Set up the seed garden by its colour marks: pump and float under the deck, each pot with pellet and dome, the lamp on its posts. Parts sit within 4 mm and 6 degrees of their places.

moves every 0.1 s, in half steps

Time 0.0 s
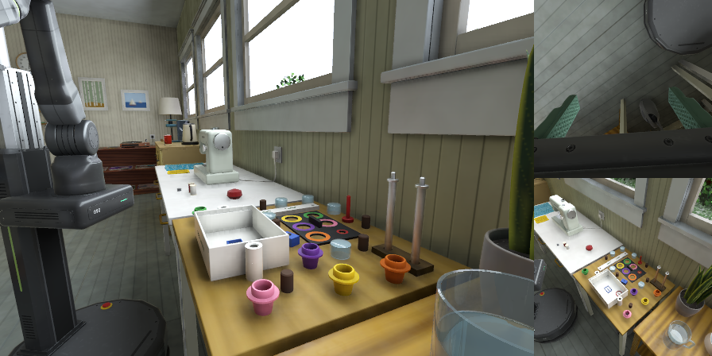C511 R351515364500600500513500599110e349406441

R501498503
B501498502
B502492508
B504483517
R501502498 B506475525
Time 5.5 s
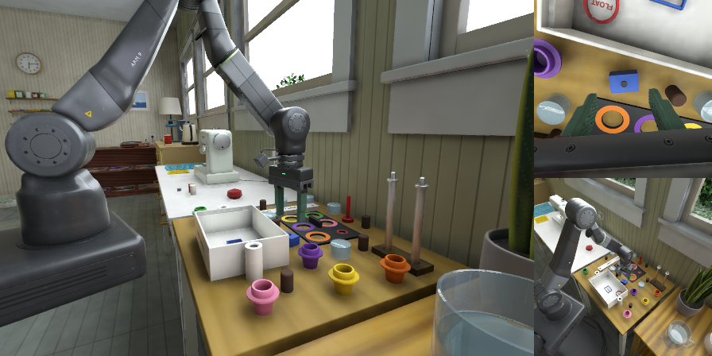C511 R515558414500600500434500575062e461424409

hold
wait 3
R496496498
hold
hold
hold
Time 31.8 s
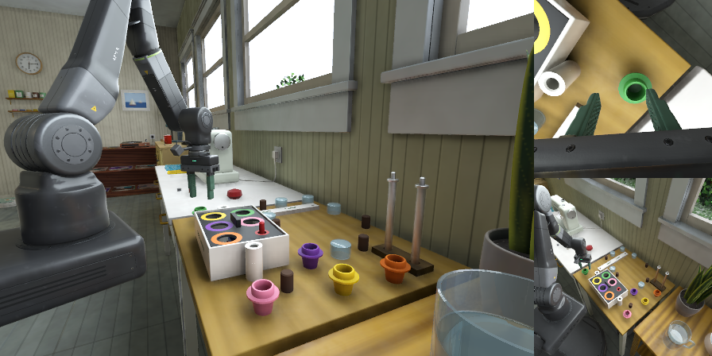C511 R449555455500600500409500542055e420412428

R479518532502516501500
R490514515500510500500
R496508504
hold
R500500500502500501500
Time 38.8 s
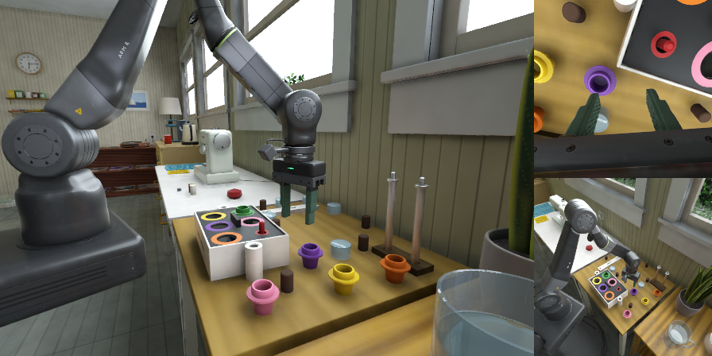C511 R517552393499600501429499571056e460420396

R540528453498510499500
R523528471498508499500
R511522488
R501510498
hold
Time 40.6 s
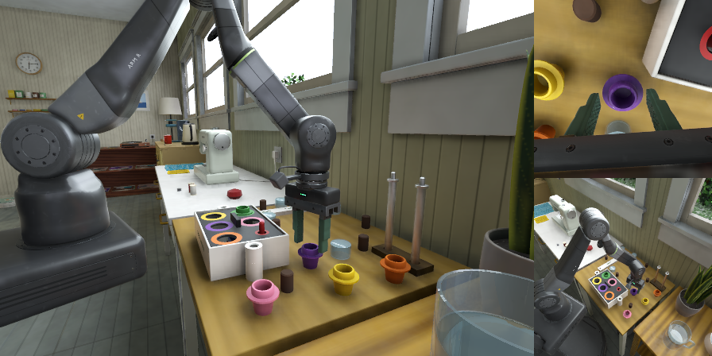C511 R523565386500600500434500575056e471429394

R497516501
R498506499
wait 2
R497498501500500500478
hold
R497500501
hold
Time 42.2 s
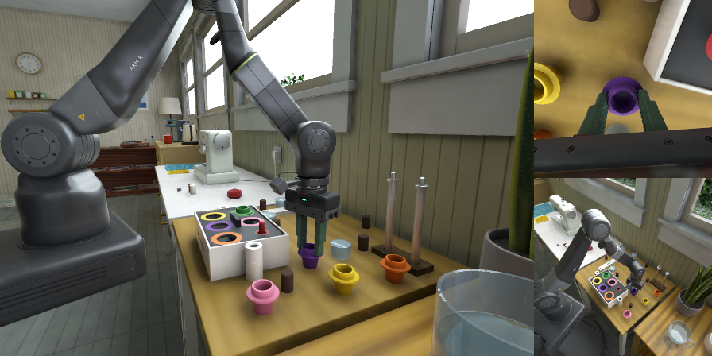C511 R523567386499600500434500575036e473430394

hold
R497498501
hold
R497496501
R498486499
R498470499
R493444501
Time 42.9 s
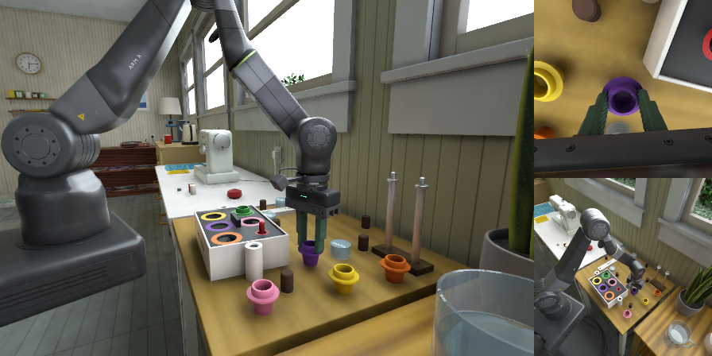C511 R523565386499600500434500575036e471429394

R485420504
R472408511
R459408515
R438422520
R422440526
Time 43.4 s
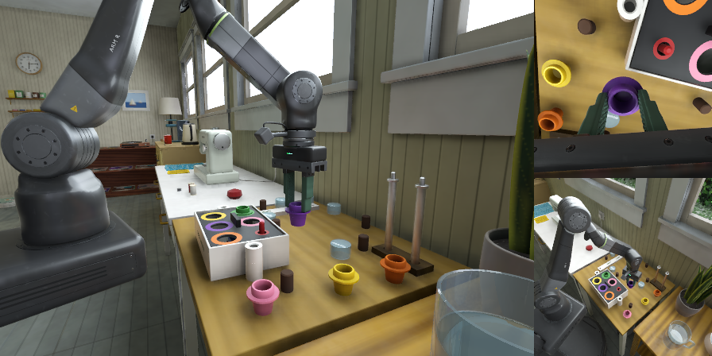C511 R515542389500600500434500575036e452415393

R410462533
R401480535
R399496536
R397506535
R402514534
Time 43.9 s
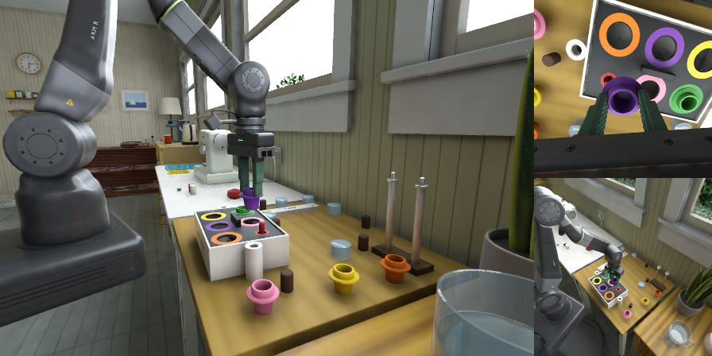C511 R489537398500600500434500575036e432406394

R410518531
R427524526
R446528518
R470526510
R487520504
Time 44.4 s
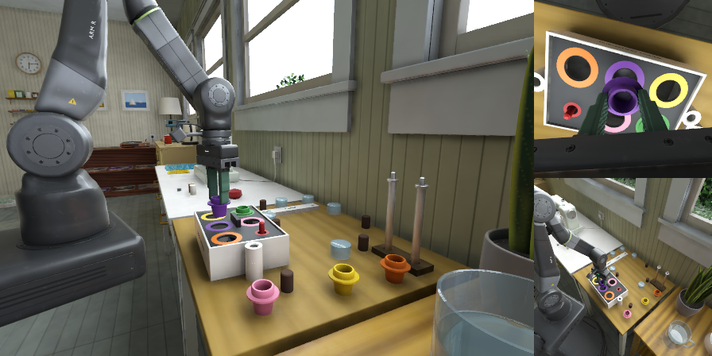C511 R472544404500600500434500575036e427405398

R495510502
hold
R500500500
hold
hold
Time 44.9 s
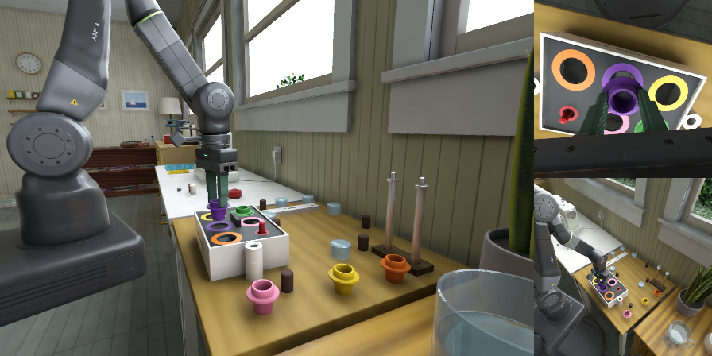C511 R471545404499600500434500575036e428405399

R498504499
R498510499
R498522499
R500532500
R500534500
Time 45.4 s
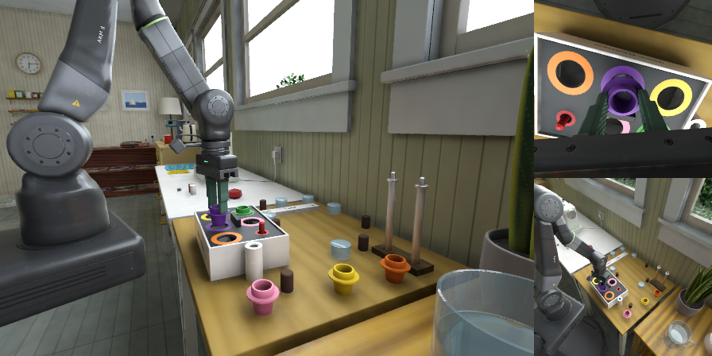C511 R471550404499600500434500575036e433407401

R498532499
R498528499
R500522500
R500514500
R500506500501500498514
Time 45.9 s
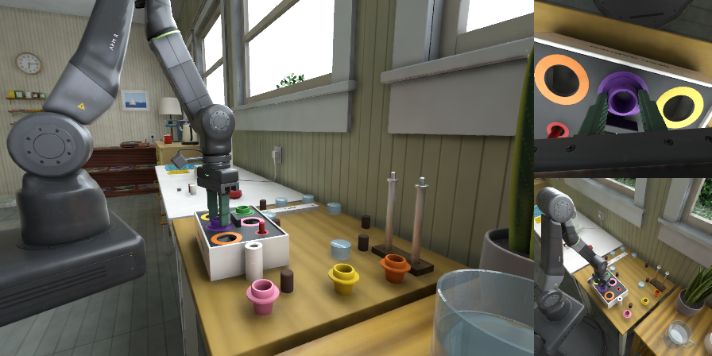C511 R472557404499600500434500575036e441411405

R498504499
hold
hold
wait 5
R500500500
hold
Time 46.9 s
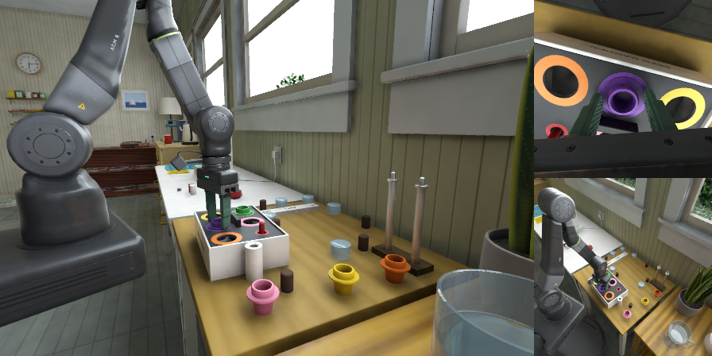C511 R472558404500600500434500575050e441411406

hold
hold
R498486499
R499472497
R507464481
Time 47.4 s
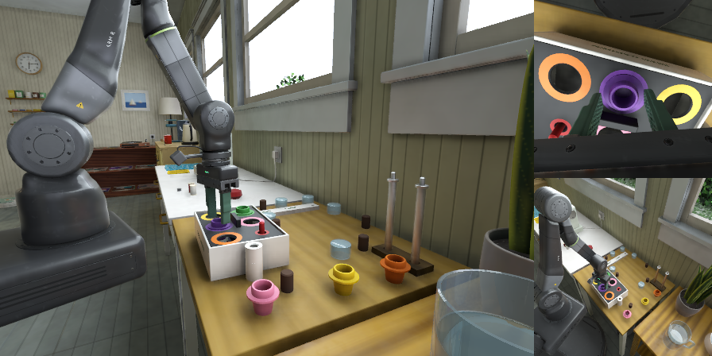C511 R472554403500600500434500575050e439410404

R518462460500500500506
R532472433
R541488413
R548500405
R547506403
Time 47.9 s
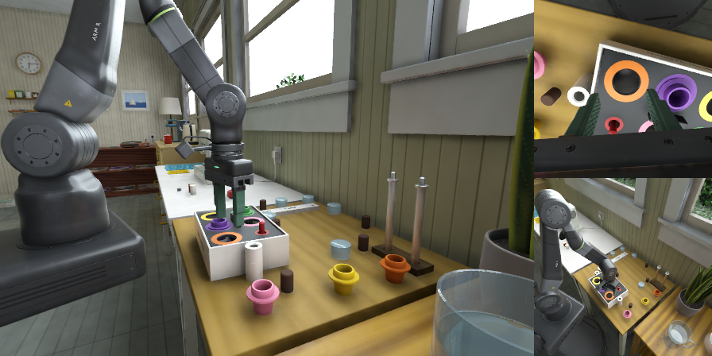C511 R481549385500600501434499575056e439408392

R547512403
R547514403
R546518404
R544518408
R537520422
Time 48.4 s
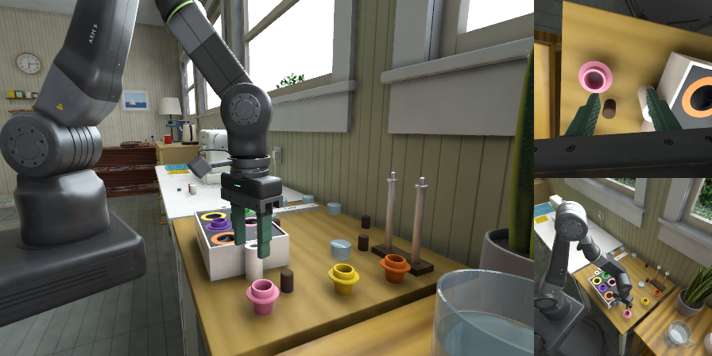C511 R495554358500600501434499575056e452414378

R529520438
R517520462
R508516479
R504508493
hold
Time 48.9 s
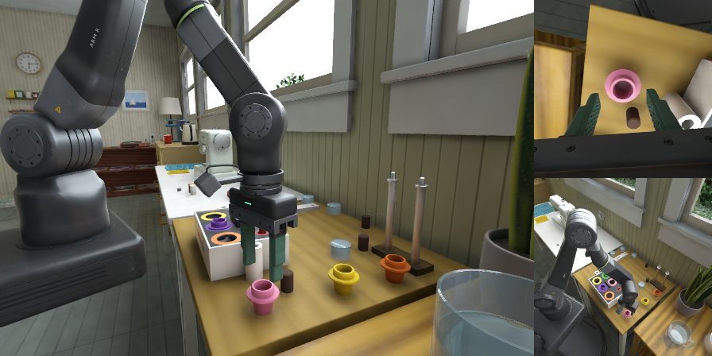C511 R498558350500600500434500575056e459418373

hold
hold
hold
R498510499
R498524499
R497532501
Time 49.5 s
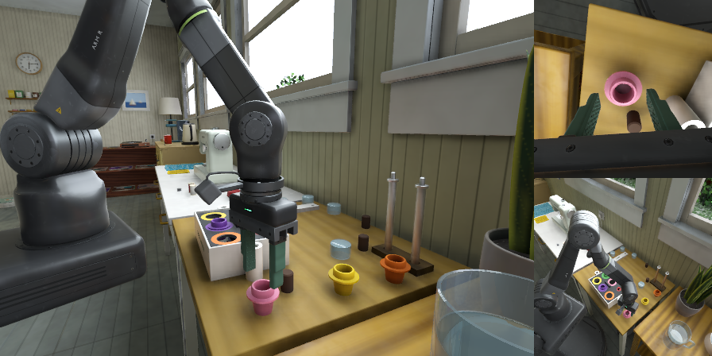C511 R498561350500600500434500575056e461420372

R499534502
R499526502
R499516502
hold
R498500499
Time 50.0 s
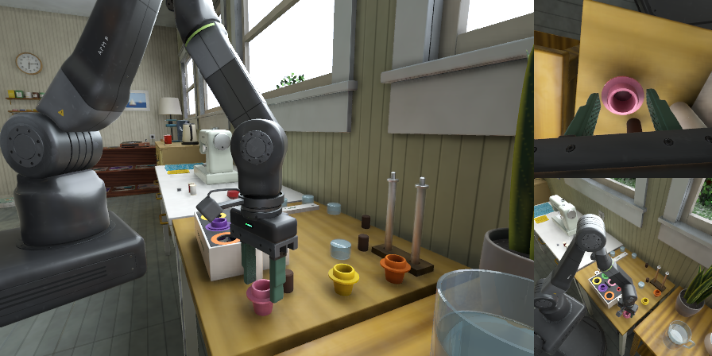C511 R498566350500600500434500575056e466424372

R498500499500500500478
hold
hold
hold
R497500501
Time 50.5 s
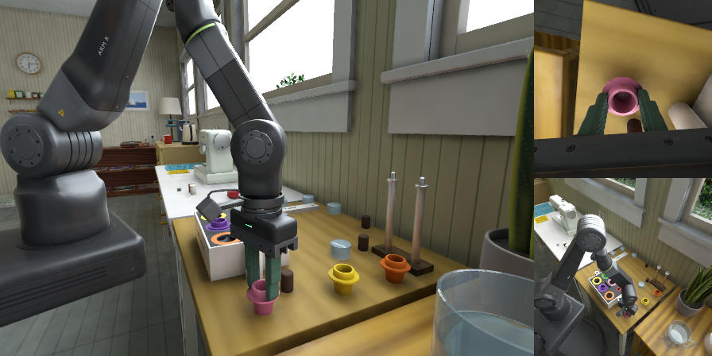C511 R498566350500600500434500575036e466424371

R497500501500500500497
hold
R499500502500500500497
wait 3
R498486499
R497470501
R497444510
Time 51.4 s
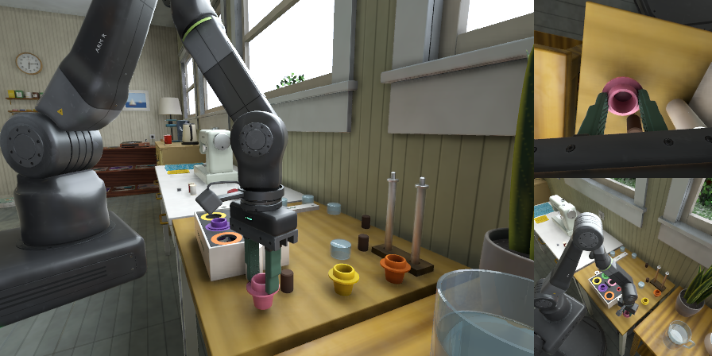C511 R498562350500600500434499575036e464422372

R495424522
R493416541
R491420563
R490436582
R486454594
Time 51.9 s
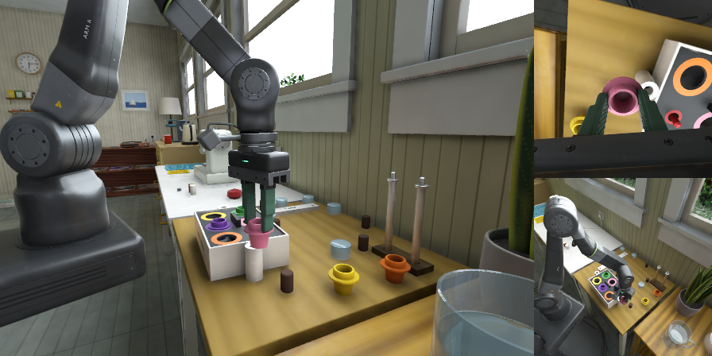C511 R496543366500600500434500575036e445410381

R484472602
R484482606
R485492609
R486498607
R486502603
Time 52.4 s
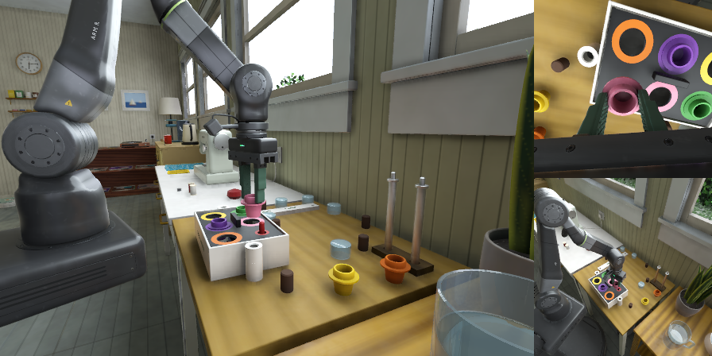C511 R492540394500600500434500575036e437407393

R486508598
R488518581
R492524561
R495524536
R499520515
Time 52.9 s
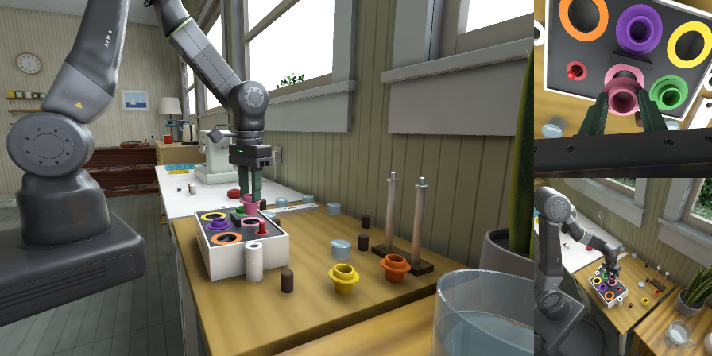C511 R490545411500600500434500575036e438409402

R498510504
hold
R498500499
hold
hold
hold
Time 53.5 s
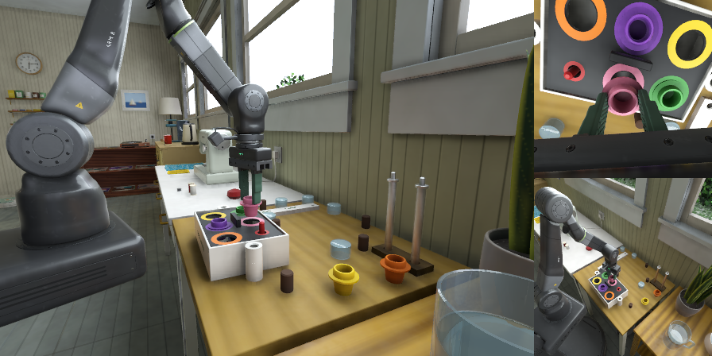C511 R490546411500600500434499575036e440410403

R498504499
R498512499
R498522499
R497530501
R497534501
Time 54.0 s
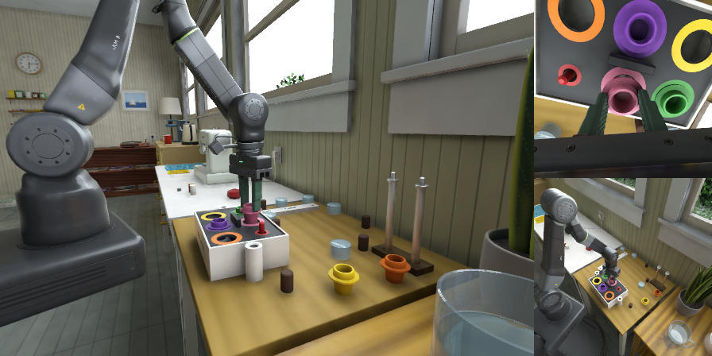C511 R490551411500600500434499575036e443412405

R498532499
R500526500
R500520500
R498512499
R498506499498500499513
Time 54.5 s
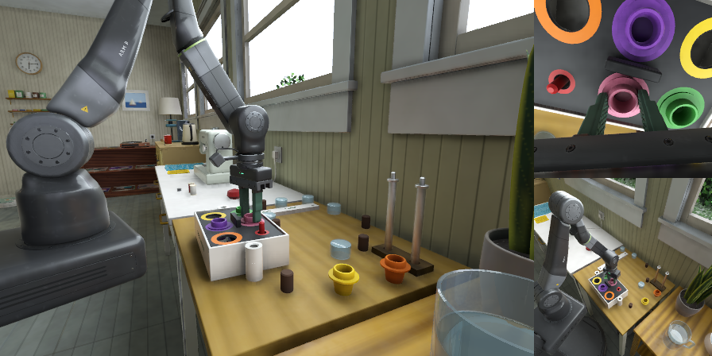C511 R490557411500600500434500575036e449416408

R498504499
hold
hold
hold
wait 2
R498484499
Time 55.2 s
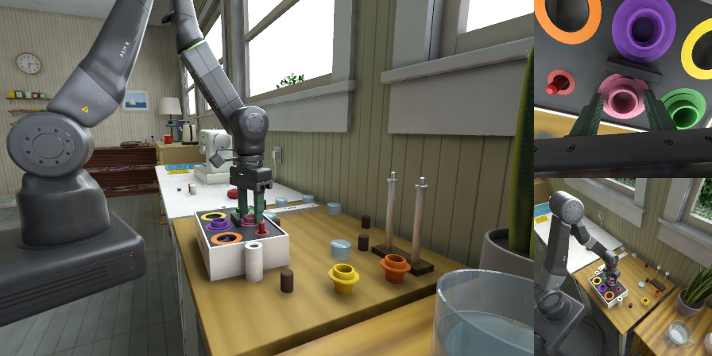C511 R490557411500600499434500575049e449416408

R502470496500500500506
R516460481
R534460459
R555470436
R570482423
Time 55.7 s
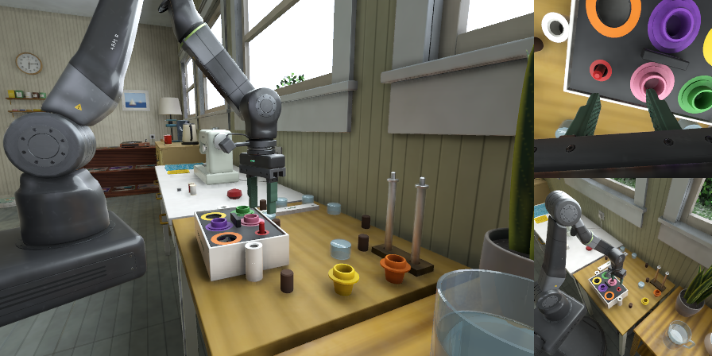C511 R499549401500600500434500575055e447413401

R575494417
R575500414
R575506414
R576508415
R575512417501500498500
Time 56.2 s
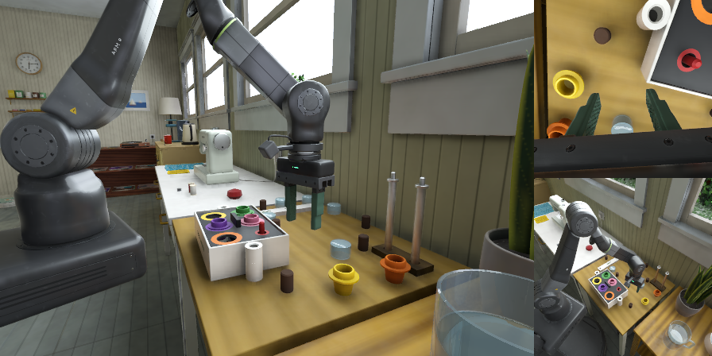C511 R521550378499600500434499575055e460419390

R572516420
R561522428
R549526442
R531528464498500499500
R515524483
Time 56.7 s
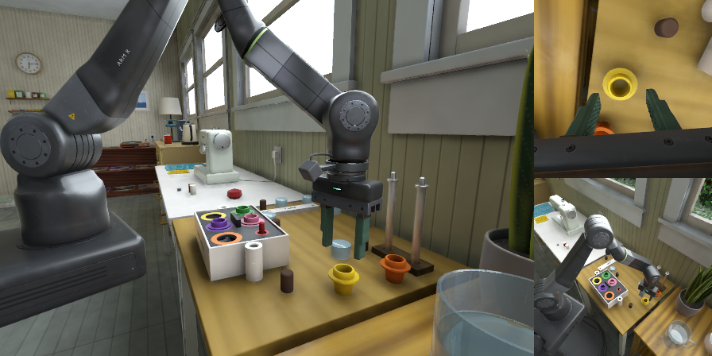C511 R534557363499600500434499575055e473430381

R503514495
hold
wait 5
R497498501
hold
hold
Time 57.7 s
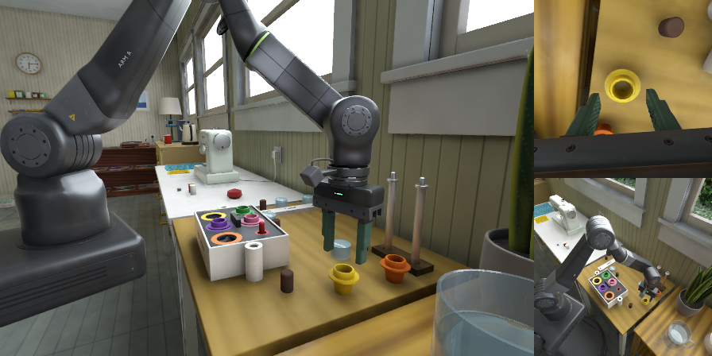C511 R535558363500600500434500575055e474431380

R497510501
R497522501
R497532501
R498532499
R498526499
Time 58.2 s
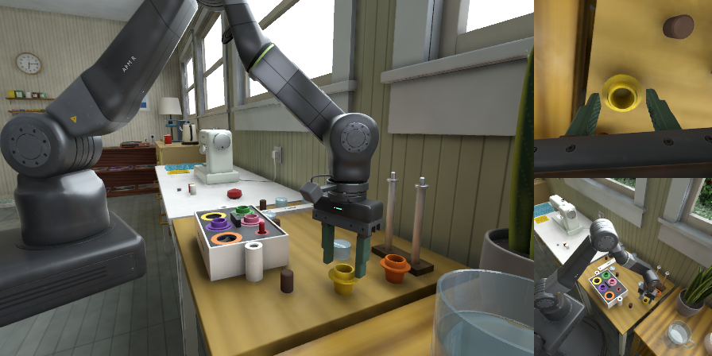C511 R535565363500600500434500575055e478434380

R498514499
R497504501
hold
R497500501500500500478
hold
hold
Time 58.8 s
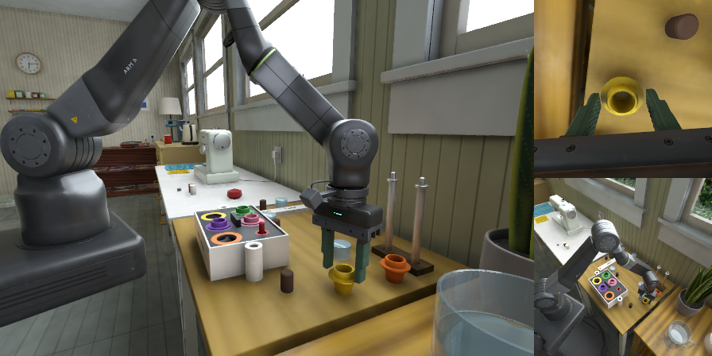C511 R535567363500600500434500575055e479436380

hold
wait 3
R498498499500500500496
hold
hold
hold
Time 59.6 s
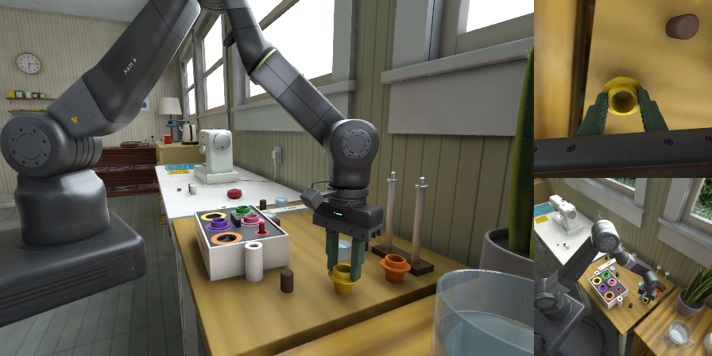C511 R535566363499600500434500575037e479436380

R497484501
R495466502500498500500
R487438509500494500500
R478416518501492498500
R461410534500490500500
